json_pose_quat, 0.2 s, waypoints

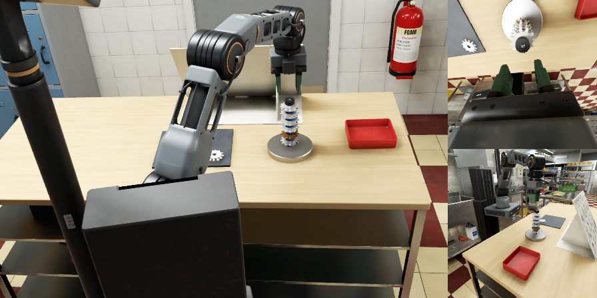R 483 -334 1077, -1 0 -100, -14 -99 1, 42. Base. Camera -736 -67 1747, 82 -5 -57, -11 -99 -8
{"arm": {"position": [0.483, -0.334, 1.077], "rotation": [0.003, 0.997, -0.072, -0.006], "gripper": 0.042}, "base": [0.000, 0.000, 0.000]}

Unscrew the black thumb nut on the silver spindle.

{"arm": {"position": [0.490, -0.333, 1.067], "rotation": [0.005, 0.995, -0.102, -0.002]}, "base": [0.000, 0.000, -0.001]}
